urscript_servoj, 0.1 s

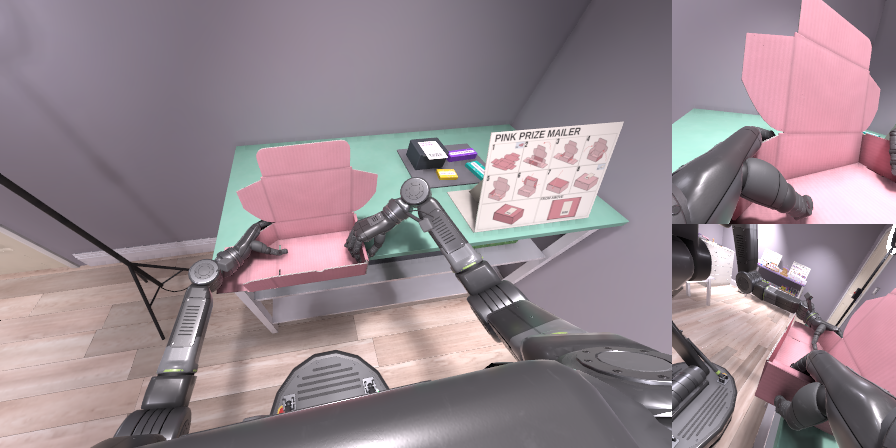R joints 28 28 -20 92 84 -98 -54, 378 -147 838, -27 17 -95, 2 99 17, 4, tips 16 40 122, 20 59 125, 4 59 125, -12 62 120, -27 88 109. L joints 9 13 -8 88 88 -41 -25, 495 78 824, 15 -86 -49, -91 8 -41, 74, tips 27 -3 123, 21 -92 126, 4 -92 126, -12 -93 122, -27 -95 107. Torso joints 306. Base. Head -10 50. Camera 80 -14 1390, 61 -11 -79, -17 -98 0
servoj([0.4805, 0.4832, -0.3505, 1.6024, 1.4703, -1.7182, -0.9384]) # right
rq_move(245) # right
set_thumb([0.016, 0.040, 0.122]) # right
set_index([0.020, 0.059, 0.125]) # right
set_middle([0.004, 0.059, 0.125]) # right
set_ring([-0.012, 0.062, 0.120]) # right
set_little([-0.027, 0.088, 0.109]) # right
servoj([0.1488, 0.2328, -0.1432, 1.5349, 1.5360, -0.7225, -0.4401]) # left
rq_move(60) # left
set_thumb([0.027, -0.003, 0.123]) # left
set_index([0.021, -0.092, 0.126]) # left
set_middle([0.004, -0.092, 0.126]) # left
set_ring([-0.012, -0.093, 0.122]) # left
set_little([-0.027, -0.095, 0.107]) # left
set_torso([0.306])
set_base([0.000, 0.000, 0.0000])
set_head([-0.1738, 0.8735])

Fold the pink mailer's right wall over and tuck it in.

servoj([0.4841, 0.4815, -0.3489, 1.6039, 1.4745, -1.7176, -0.9340]) # right
rq_move(255) # right
set_thumb([0.017, 0.063, 0.111]) # right
set_index([0.020, 0.047, 0.121]) # right
set_middle([0.005, 0.052, 0.122]) # right
set_ring([-0.012, 0.061, 0.120]) # right
set_little([-0.027, 0.089, 0.109]) # right
servoj([0.1410, 0.2157, -0.1403, 1.5090, 1.5529, -0.7202, -0.4985]) # left
rq_move(26) # left
set_thumb([0.012, 0.010, 0.120]) # left
set_little([-0.028, -0.095, 0.107]) # left
